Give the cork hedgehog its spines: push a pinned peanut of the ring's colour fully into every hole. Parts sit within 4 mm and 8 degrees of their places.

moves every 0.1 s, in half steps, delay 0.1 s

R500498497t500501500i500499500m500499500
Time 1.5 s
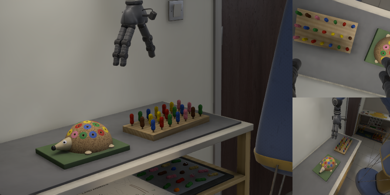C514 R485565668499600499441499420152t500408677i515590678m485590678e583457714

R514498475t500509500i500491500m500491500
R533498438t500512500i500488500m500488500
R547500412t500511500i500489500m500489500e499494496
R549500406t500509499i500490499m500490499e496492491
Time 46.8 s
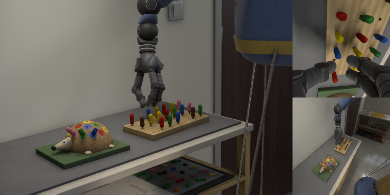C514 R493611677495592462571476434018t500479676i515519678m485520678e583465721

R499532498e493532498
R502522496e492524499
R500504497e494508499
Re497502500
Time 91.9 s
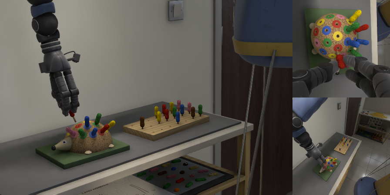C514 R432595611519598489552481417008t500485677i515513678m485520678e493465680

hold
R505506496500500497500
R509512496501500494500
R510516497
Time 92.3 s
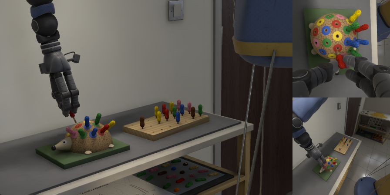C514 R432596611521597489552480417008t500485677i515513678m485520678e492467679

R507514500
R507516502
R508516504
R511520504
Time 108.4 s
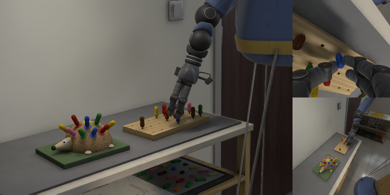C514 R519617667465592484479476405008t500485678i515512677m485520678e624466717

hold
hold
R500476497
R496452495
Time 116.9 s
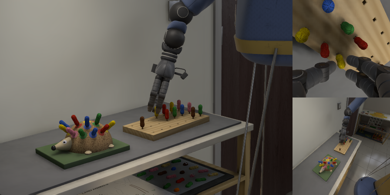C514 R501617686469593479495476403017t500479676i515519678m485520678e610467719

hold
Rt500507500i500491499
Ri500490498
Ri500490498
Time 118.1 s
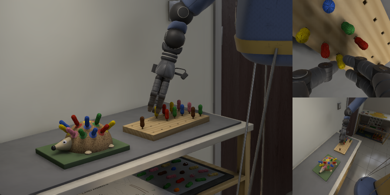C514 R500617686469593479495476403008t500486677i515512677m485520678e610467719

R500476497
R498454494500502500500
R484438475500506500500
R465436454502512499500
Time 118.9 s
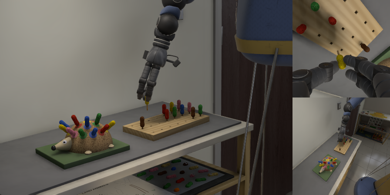C514 R489601672466593485479477405008t500486677i515513677m485520678e603466720

R435472419503534500500
R436472421503536500500
R436476418502538499500
R436478418501536502500
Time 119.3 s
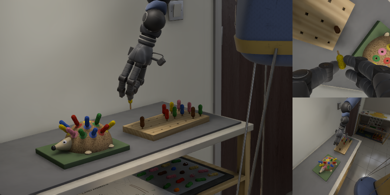C514 R475595656463593495456478413008t500486677i515513677m485520678e579467720

R433478417501536502500e357498479
R433480417503536500500e350508473
R432480416503534500500e352526459
R437486419502530499500e366536455
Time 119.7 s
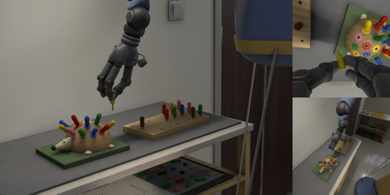C514 R459591637463593507433478429008t500486677i515513677m485520678e548469714

R441488427502524499500e374524449
R446494431503520500500
R456500445501514502500
R467504460500508500500
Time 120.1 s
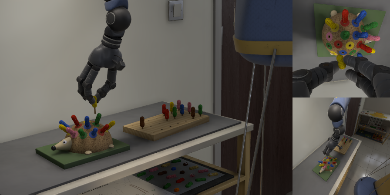C514 R447590623464593512423479440008t500486677i515513677m485520678e524473703

R484504479
hold
hold
R503498498
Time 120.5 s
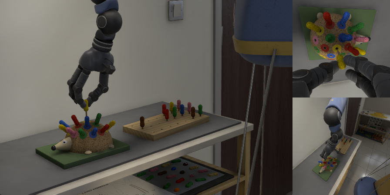C514 R445591621465593513422479441008t500486677i515513677m485520678e520474701

hold
hold
R499504498
R499510498499502498500
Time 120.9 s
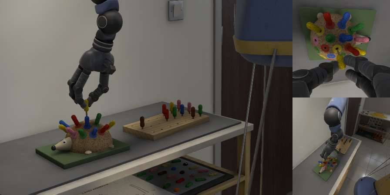C514 R445592621465593513422479441008t500486677i515513677m485520678e520474701

R500514497
R500514497499500498500
R503516498
R502518499
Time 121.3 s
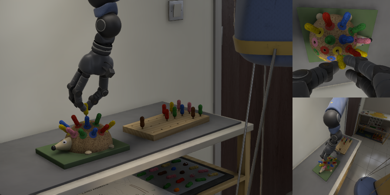C514 R445596621466593512422479441007t500486677i515513677m485520678e520476700

R503524498
R502528499e506516501
R502522499t500498500i500490497e504508502
R502512499t500497500i500489497
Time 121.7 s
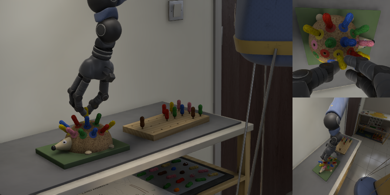C514 R445599621466593512422479441007t500487677i515514677m485520678e520478700

Rt500497500i500489497
Rt500501498i500488496
Rt500502499i500491497
Rt500502500i500498499
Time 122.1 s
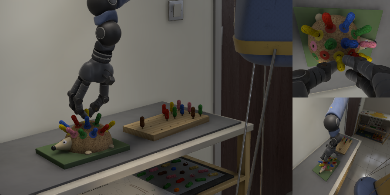C514 R444600621466593512422479441010t500482677i515510677m485520678e520478700

Rt500501500i500502500m500501500
Rt500499500i500504500m500503500
R503494498t500497500i500504500m500504500
R502474496m500501500
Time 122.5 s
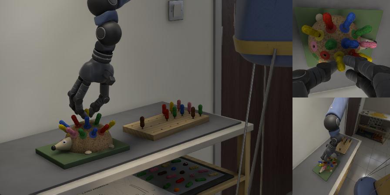C514 R445600621466593512422479441013t500481677i515513677m485521678e520478700

R504454499m500498500
R525448516500506500500t500498500i500503500m500497500
R548456537500510500500i500503501
R570474553501516502500t500500499i500503501e573484538
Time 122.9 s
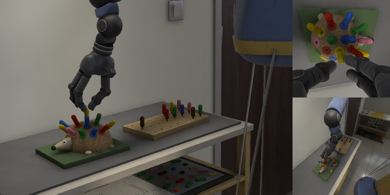C514 R450591625466593513420479444018t500478677i515517677m485520678e526474704

R580494560501520502500i500502501e583492541
R582506563500524500500e586500535
R582510563500526500500i500501500e590504533
R584514562501528502500i500501500e589504529
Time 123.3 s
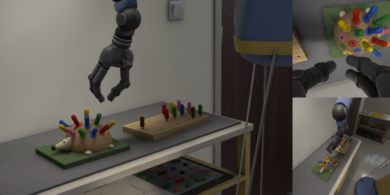C514 R464591637467593517413478456017t500479677i515518678m485520678e543473712

R583518561501530502500e588506527
R582520563500530500500e590502523
R582520563500530500500
R584520562501530502500
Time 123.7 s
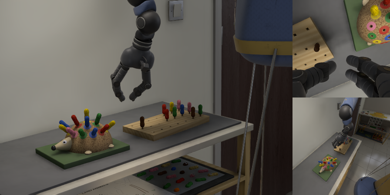C514 R481596651471593524406477475018t500479677i515519678m485520678e561473717

R582522559501530502500
R581526562500528500500
R577526560500524500500e599494509
R574528555501520502500e596492505
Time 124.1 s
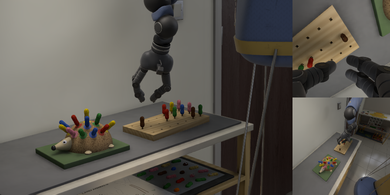C514 R498601665476593529403476495018t500479677i515519678m485520678e580474720

R565526547501516502500
R549526536500510500500
R534524525500506500500
R518514511
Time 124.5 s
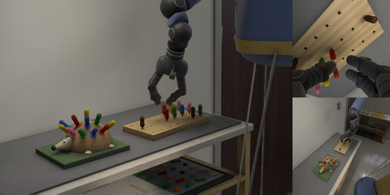C514 R510608675478592532403476505018t500479677i515519678m485519678e593473720

hold
hold
hold
hold
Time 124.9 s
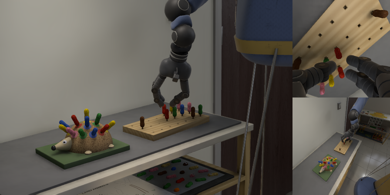C514 R512609676478592532403475505018t500479677i515519678m485519678e595473720

hold
hold
R501496494
hold
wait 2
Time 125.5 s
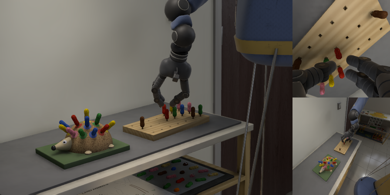C514 R512609676478592532403475505018t500479677i515519678m485519678e594473720

R500510500
R500524500500498500500
R502534499
R503534498
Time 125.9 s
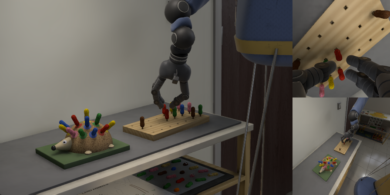C514 R511613676478592532403476505018t500479677i515519678m485519678e593475720

R502520499500500500500
hold
hold
R502496496
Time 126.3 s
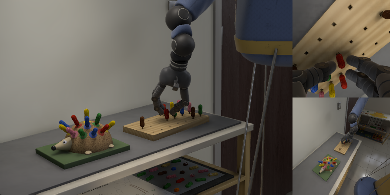C514 R512617677478592532403476505018t500479677i515519678m485519678e593476720

Rt500507500i500491499
Ri500490498
Ri500489498
Rt500504500i500489497
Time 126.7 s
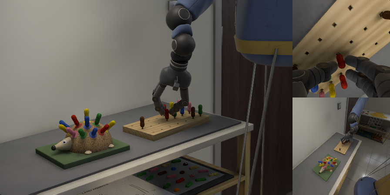C514 R512617677478592532403476505011t500483677i515514677m485519678e593476720

Rt500506499i500488496
Rt500509498i500487495
R500498497t500512497i500486494
Rt500514495
